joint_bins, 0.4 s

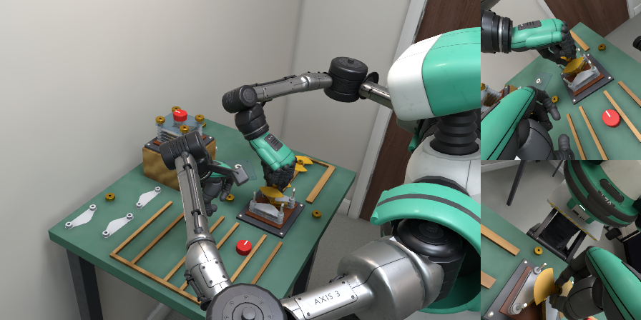R joints 105 21 -88 89 128 -105 -105, 399 -16 90, -1 0 -100, -100 1 1, 3, tips 15 34 124, 16 59 125, 7 45 62, -10 43 56, -22 42 51. L joints 98 62 -77 110 115 -71 -43, 465 140 101, -1 0 -100, -3 100 0, 13, tips 18 -27 106, 17 -67 108, 7 -43 74, -10 -40 66, -22 -39 59. Torso joints 166. Base. Camera 127 748 709, 36 -74 -57, -87 -48 8

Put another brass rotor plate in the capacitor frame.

123 128 126 128 123 131 126 0 128 128 128 128 128 128 128 128 128 128 128 128 128 128 128 128 128 128 128 128 128 128 35 128 128 128 128 128 128 128 128 128 128 128 128 128 128 128 128 128 128 128
